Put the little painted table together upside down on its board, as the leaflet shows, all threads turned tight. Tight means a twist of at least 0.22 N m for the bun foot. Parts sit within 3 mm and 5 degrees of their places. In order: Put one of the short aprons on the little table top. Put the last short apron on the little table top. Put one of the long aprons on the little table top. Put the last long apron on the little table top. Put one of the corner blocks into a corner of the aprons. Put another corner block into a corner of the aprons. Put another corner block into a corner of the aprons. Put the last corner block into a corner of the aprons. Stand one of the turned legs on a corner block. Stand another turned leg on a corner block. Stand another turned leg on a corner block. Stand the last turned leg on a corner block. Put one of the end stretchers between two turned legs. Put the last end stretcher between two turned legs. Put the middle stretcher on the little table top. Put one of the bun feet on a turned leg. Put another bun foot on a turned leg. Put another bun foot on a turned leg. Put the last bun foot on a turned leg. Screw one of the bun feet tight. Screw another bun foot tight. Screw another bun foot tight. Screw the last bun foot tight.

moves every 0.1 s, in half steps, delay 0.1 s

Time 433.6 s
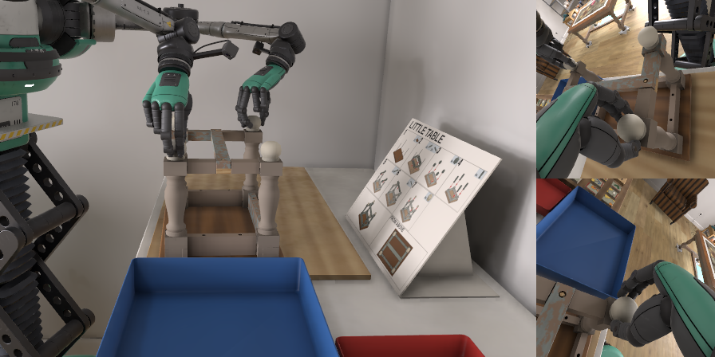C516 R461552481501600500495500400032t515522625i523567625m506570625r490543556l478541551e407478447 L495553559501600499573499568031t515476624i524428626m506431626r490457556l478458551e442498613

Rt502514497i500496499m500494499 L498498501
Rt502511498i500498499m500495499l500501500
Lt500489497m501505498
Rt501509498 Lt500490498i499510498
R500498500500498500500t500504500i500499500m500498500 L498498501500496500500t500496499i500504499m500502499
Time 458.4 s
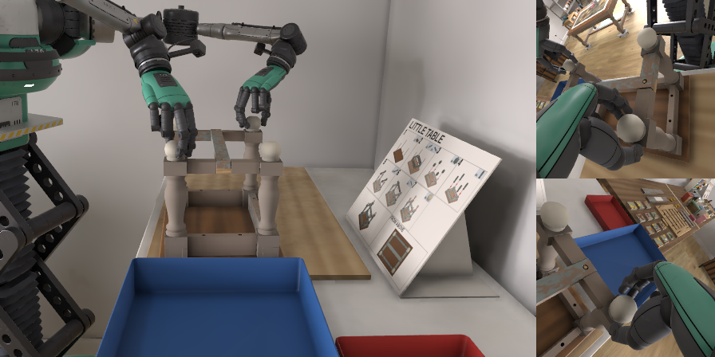C516 R460552482500600501554500416043t515517624i524575625m506576625r490540566l478539560e399477437 L495553559500600499573501568043t516483624i524424626m506424625r490460566l478461559e442499611

R500502500t500511500m500489500 Lt499489500i500511500m500511500
Ri499494500m500495500 L499500498t500493499i499504499m500503499r500500499l501500500
R500502500500502500500t500498500i499494500m500501499 Lt501484496i498508498m500505497r500500497l501500498
R500502500499504498500t500504499i499497499m500495498 Lt503473491i498513496m499510495
R500500500500506500500t501517496i499493498m500489497r500501498l501500498 Lt503471490i498514496m499512496r500500497l501500497
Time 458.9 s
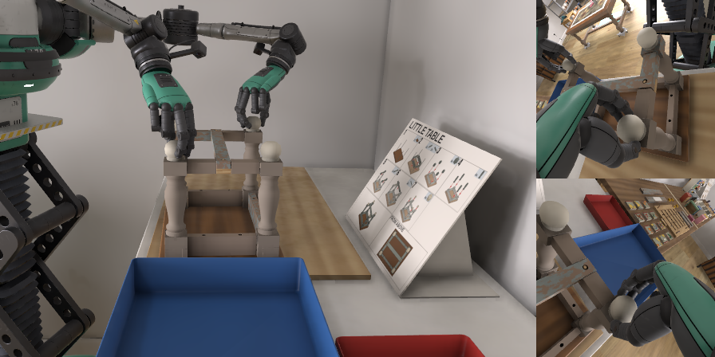C516 R461552482500600500553500415035t515521624i524569626m506572625r490540566l478539560e399477437 L494553559500600500573500568032t515476624i524428625m506430624r490460564l479461558e443499611

R499500498500520500500t502524494i499491497m500486496r500500497 Lt503471490i498517496m499513496r500500497
R499500498500538500500r500500497l501500497e518498525 Lm500513496r500500497l501500497
R499500498500552500500t503524493i499491498m499487496r500500497 Lr500500497e500492500
R498500496500560500500t506527492i498490498m498485495r500500497l501500498 Li498517495r500500497l500500498
R496498495500562500500t509530490i498490497m498483494r500500497l500500498 L497498499r500499497l500500498
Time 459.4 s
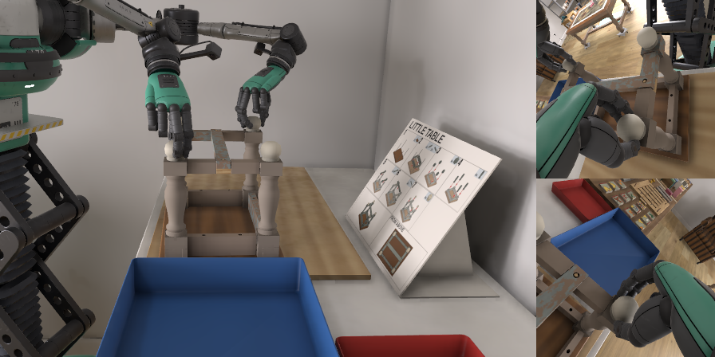C516 R461553482500600500526500404031t510523624i524567625m507571626r490540562l479539556e403478442 L495553559500600500573500568030t515475624i524428626m505431625r490460560l479461554e443499611

R496498495500556500500t511531489i498488496m499482493r500500497l500500498
R498498496500536500500l500500498 Ll500499498
Rt515531490r500501497l500501498
Lm500511496r499499499l500499499
Rt517530490i496487496m500484494l500501498
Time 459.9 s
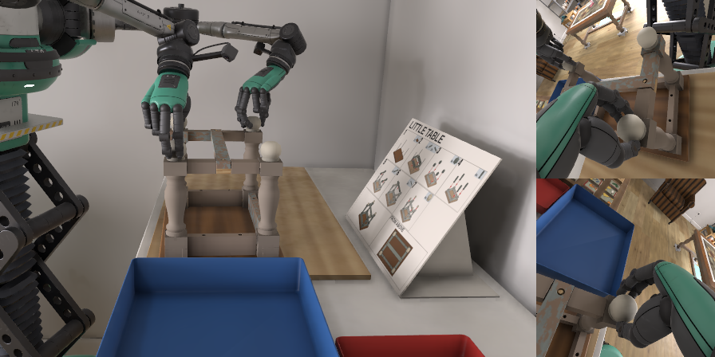C516 R460553482500600500495500400029t507524623i525568625m506570626r490540558l479540553e407481447 L494553559500600500573500568030t515476624i524429625m506432624r490459557l479460552e443498611

Rt513523494i497490497m500488496 Lt502477493i498513497m500509497r500499499
Rt504508499i499497499m500496499l500500501 Lt500492498i499504499m500503499r501500500
Rt500499500i501500500m499500500r500500501 Lt500501500i500499500m500499500
Rt500499500i500501500m500501500 Lt500501500r500501501
Rt501499500i500502500m500502500 Lt500501500i500498500m500498500
Rt501499500i500503500m500503500 Lt500501500i500498500m500498500
Rt503495500i500506500m500505500r500500501l500499501 Lt500505500i500495500m500494500r500500501l500501501
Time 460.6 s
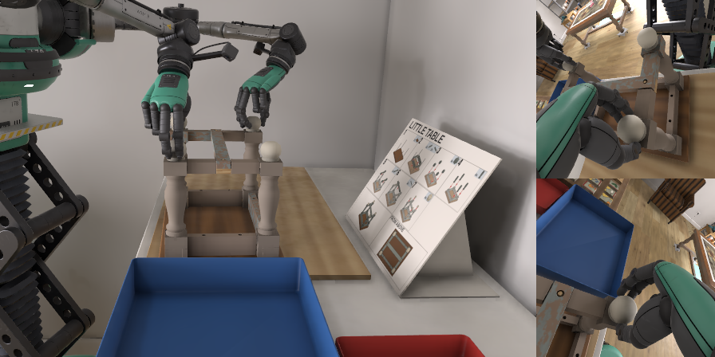C516 R460552482500600499494499400035t506521624i525570625m506572626r490541558l478541553e407481447 L494553558500600500573500568036t515479624i524427625m505430625r491460557l479460552e443498611

Rt506492500i499507500m500506499r500499504l500500502 Lt500508500i500495500m501493500r500500504l501502503
Rt507494500i499506500l500500503 Lt500505500r500501504l500501505
Rt505498501r500499503l500500503 Lr500500506
Ri499501500r500500502 Lr499499504l500500502
Rt501502500r500500502l500500502 Lr499499503l501500502
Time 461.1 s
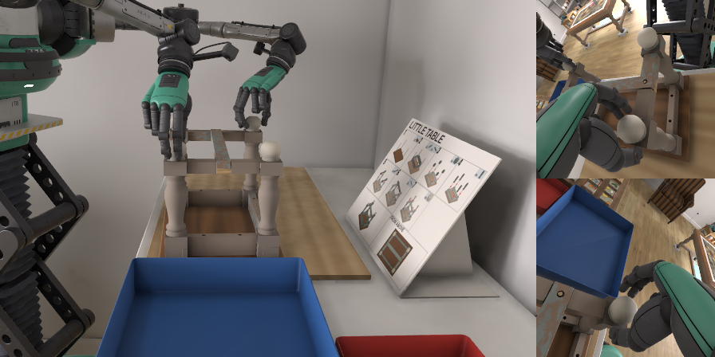C516 R461552481500600499494499400049t514514624i525578625m506578625r490540562l478540557e407481447 L494553558500600500573500568048t515485624i524422625m506422625r491460563l478461556e443498611

Rt501501500r500500502 Lr500500502
Rt501501500r500501503l501499502 Ll500500502
Lt500499500
Ll500500501
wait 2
Rt500505500i500495500m500495500 Lt500494500i500506500m500505500
Rt500511500i500489500m500489500 Lt500489500i500511500m500510500
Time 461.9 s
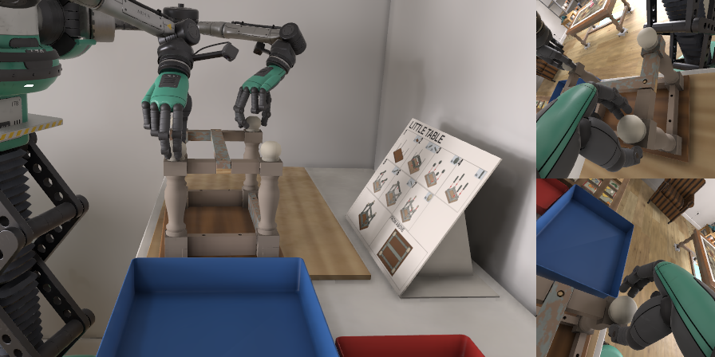C516 R460552481500600499494499400048t515515624i524578625m506578625r490541566l479539559e407481447 L494553558500600500573500568047t515485624i524422625m506422625r490460566l479461559e443498611

Rt500512500i500489500m500489500 Lt500489500i500512500m500511500
Rt500503500i499500500m501500500 Lt501497500i499501500m500501500
Rt501512497i499499499m500497498r500500498l500500498 Lt502487497i498506498m500503498r500500498l500499499
Rt502524493i499493498m500491496r500500497 Lt502479494i498509497m500506497r500500497l501500497
Rt503529490i499488497m499488495l501500497 Ll501499497
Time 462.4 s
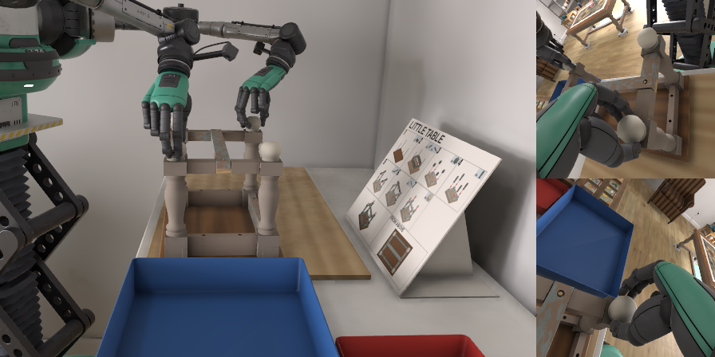C516 R460552482500600500494500400034t515522625i523570625m506572625r490541566l479539559e407481447 L494553558500600500573500568033t515478624i524428626m506430625r490460566l479461559e443498611

Rr500500497 Lt502479494i499513497m500510497r500500497
Rt503530490i499486496m500484495r500500497l501501498 Lr500500497l500500498
Rl500500498 Lr500500497l500500498
Rr499500497l500500498 Lt502478494i498514497r500500497l500500498
Lt502474492i498515496m499511496r500500497l500499498
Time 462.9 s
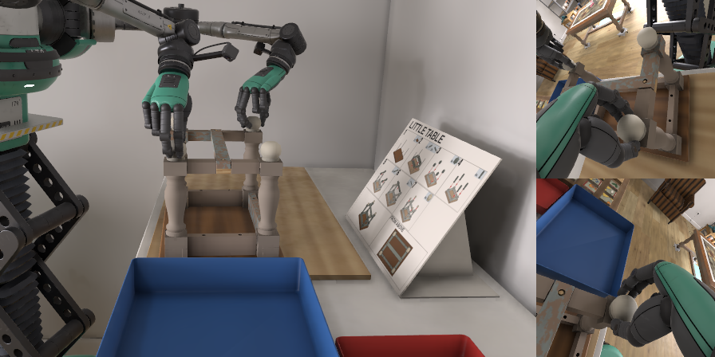C516 R460553482500600499495499400031t515524624i524568624m506570625r491540561l479540555e407481447 L494553559500600500573500568031t515476624i524429625m506431624r491460561l479460555e443498611

Ri498487497r500501497l500501498 Lt503471491i498516496m499512496l500499498
Lt503473491i498515496m500511496r499499498l500499498
R499498498500502500500 Lt503472491i498516496
Rr500501498l500501499 Lt503470490i498517496m500512496l500499499
R499500498500508500500e503496507 Lr500499499
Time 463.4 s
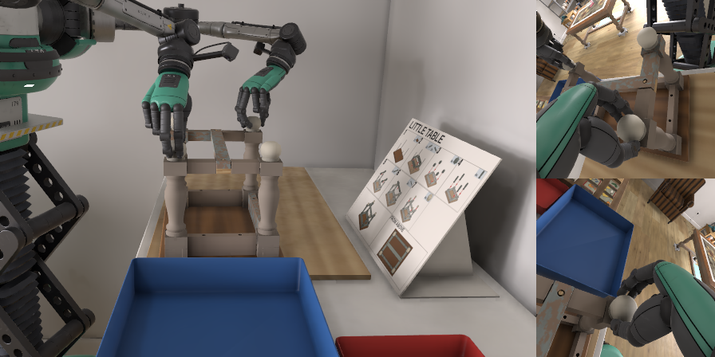C516 R460552482500600499494499400031t515523624i524568625m506570625r490541558l479540552e407481447 L494553558500600500573500568030t515476624i524429625m506431624r490459557l478459552e443498611

R499500498500520500500e505488515 Li498517495
R498500496500528500500r499501499l500501499e506480523
R498500496500532500500e507482525 Lr500498499
R498500496500534500500t508531490i497489497
R497498497500532500500e505502511
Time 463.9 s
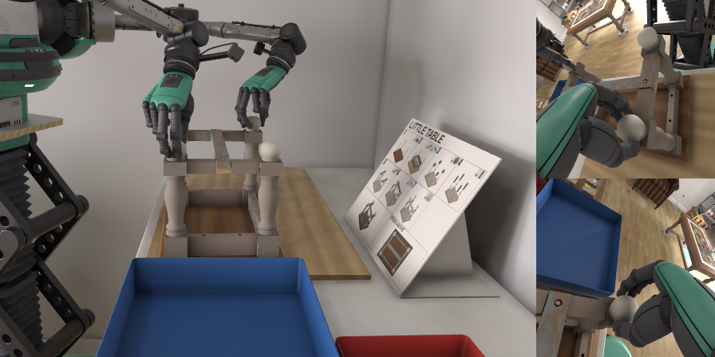C516 R461553482500600499477499403030t511523624i525567625m507571625r490543556l478542551e409478451 L494553558500600500573500568030t515476624i524429625m506432625r490458556l478458551e443498611

R495500498501524502500
Rt509530490i498491497
R493498499500506500500
Rt510529491m498485495
hold
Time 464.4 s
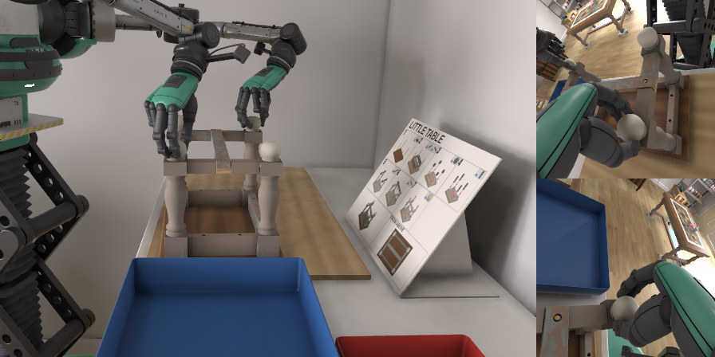C516 R461553481500600499461499408030t512523624i524566624m507571625r490543556l478542551e410479453 L495553558500600500573500568030t515476624i524429625m506432625r490457556l478458551e443498611

Rt505515497i499496499m499493498 Lt501485496i499509498m500506498
Rt499500500i500499500m501500500 Lt500501500i500501500m500501500
Rt499499500i500501500m501501500 Li500499500m500499500
Rt499499500i500502500m501502500 Lt500501500i500498500m500498500
Ri500502500m500503500 Lt500501500i500498500m500498500
Rt500499499i500502500m500503500 Lt500502500i500497500m500497500
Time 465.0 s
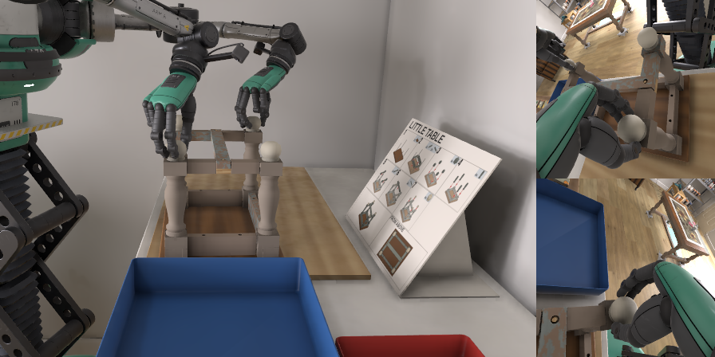C516 R460552481500600499460499408035t512519625i525568625m508572625r490543556l478542551e410479453 L494553558500600500573500568035t515478624i525427626m506430625r490457556l478458551e443498611

Rt501494499i500508500m500507500r500500503l500499503 Lt500507500i499494500m500493500r500502504l501502502
Rt502494500i499508501m499505500r500499504 Li499496500l501502503
Rt502497500i499507501m499503500r500498507l501498506 Lt500504500r500502507l500502506
Rm499500500l500499503
Rt501501500r500501503l501499505 Lr500500504
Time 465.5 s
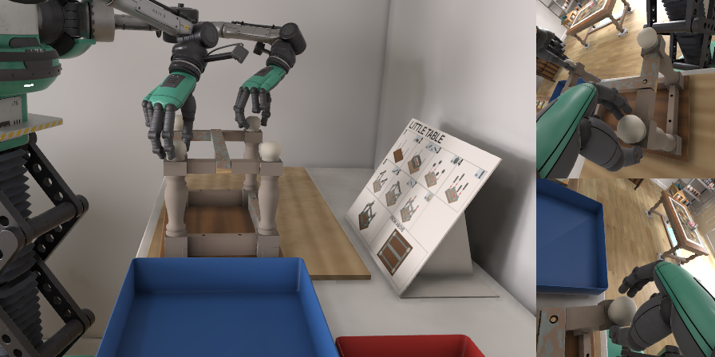C516 R460552481500600499460499408049t514514624i524577626m507579625r490541560l478541555e410479453 L494553558500600500573500568047t515485624i524422626m506423625r490459561l479460555e443498611

Rr500500502l501499503 Lr500500502l501500502
Rr500500502 Lr500500502
Ll501500502
Rr500499501 Ll500500501
Rr500499501
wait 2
R500486500t500495500i500506500m500505500e496480506 L500486500t500505500i500494500m501494500
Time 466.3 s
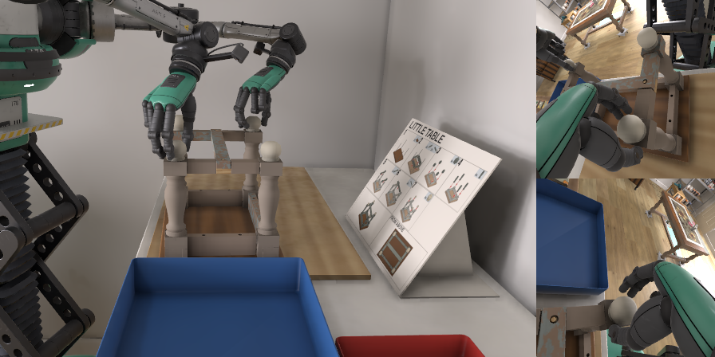C516 R460552481500600499460499408048t515515624i524578626m506578625r490540566l479539559e410479453 L494553558500600500573500568048t515485624i524422626m506422625r490459566l479461559e443498611

R497470499m500506500e491462509 L497470503
R484450494i500505500e481452498 L489450514t500505500
R466438487e467444482 L476436529
R443428478e452436467 L460428547
R426428468e435428459 L447428562502500499500
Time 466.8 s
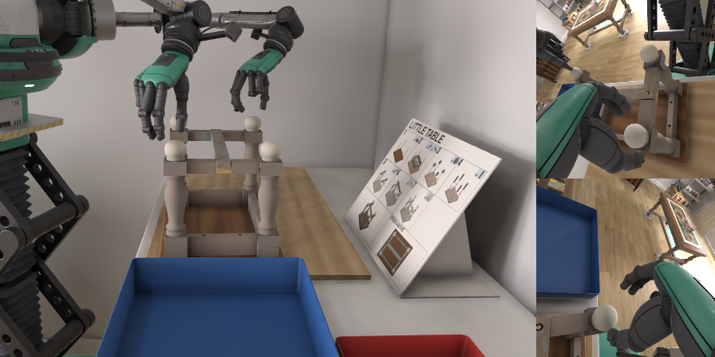C516 R456541479500600499460499408059t514510624i524584626m506584625r490540566l479539559e406469452 L491542563500600500573500568059t515491624i524416626m507416625r490459566l479461559e441494616

R418430465e425430457 L441430569
R418432465501500502500e423442458 L443430568
R433442469e429450471 L453442557
R452458476e444462484 L466458542
R474476488 L484478523
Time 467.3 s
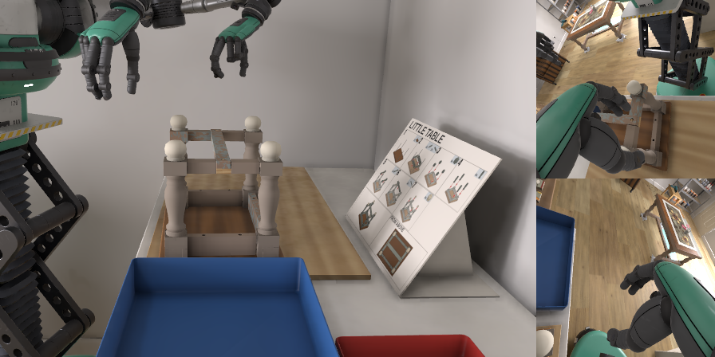C516 R436524471501600500460500408059t514510624i524584626m506584625r490540566l479539559e387452442 L478525579501600501573499568059t515491624i524416626m507416625r490459566l479461559e430489634

hold
hold
L500500500
hold
hold
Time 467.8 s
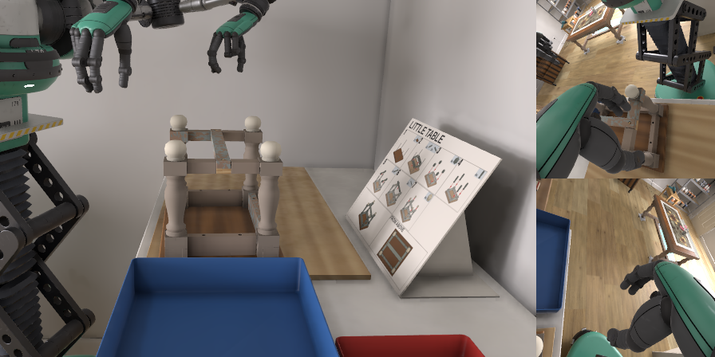C516 R434523470500600500460499408059t514510624i524584626m506584625r490540566l479539559e383450441 L477523581500600501573499568059t515491624i524416626m507416625r490459566l479461559e428489637

R498500501
hold
hold
hold
hold
hold
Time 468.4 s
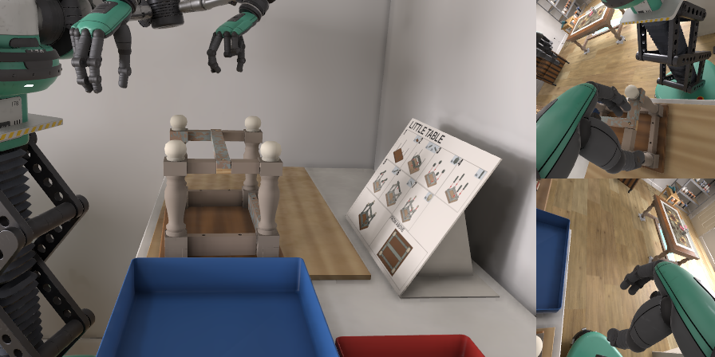C516 R434523470500600499460499408059t514510624i524584626m506584625r490540566l479539559e383450441 L477523581500600501573499568059t515491624i524416626m507416625r490459566l479461559e428489637

hold
hold
hold
hold
hold
